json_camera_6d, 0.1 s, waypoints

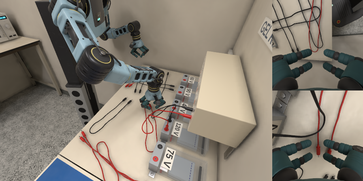R 90 97 770, 1 78 63, -98 12 -13, 24, tips 19 -20 109, 19 20 109, -19 21 109, -19 -20 109. L 35 -253 1029, 22 83 52, -81 -14 57, 24, tips 19 20 109, 19 -20 109, -19 -20 109, -19 21 109. Base. Camera 580, -2 -78 -63
{"right": {"position": [0.090, 0.097, 0.770], "rotation": [0.182, 0.619, -0.764, -0.983, 0.123, -0.134], "gripper": 0.024, "thumb": [0.019, -0.020, 0.109], "index": [0.019, 0.020, 0.109], "middle": [-0.019, 0.021, 0.109], "ring": [-0.019, -0.020, 0.109]}, "left": {"position": [0.035, -0.253, 1.029], "rotation": [-0.547, 0.546, -0.634, -0.806, -0.140, 0.575], "gripper": 0.024, "thumb": [0.019, 0.020, 0.109], "index": [0.019, -0.020, 0.109], "middle": [-0.019, -0.020, 0.109], "ring": [-0.019, 0.021, 0.109]}, "base": [0.000, 0.000, 0.000]}

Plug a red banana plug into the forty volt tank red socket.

{"right": {"position": [0.090, 0.100, 0.771], "rotation": [0.185, 0.592, -0.784, -0.982, 0.127, -0.136], "gripper": 0.024, "thumb": [0.019, -0.020, 0.109], "index": [0.019, 0.021, 0.110], "middle": [-0.019, 0.020, 0.109], "ring": [-0.019, -0.021, 0.110]}, "left": {"position": [0.035, -0.252, 1.028], "rotation": [-0.548, 0.543, -0.636, -0.807, -0.141, 0.574], "gripper": 0.024, "thumb": [0.019, 0.020, 0.109], "index": [0.019, -0.020, 0.109], "middle": [-0.019, -0.020, 0.109], "ring": [-0.019, 0.020, 0.109]}, "base": [0.000, 0.000, 0.000]}
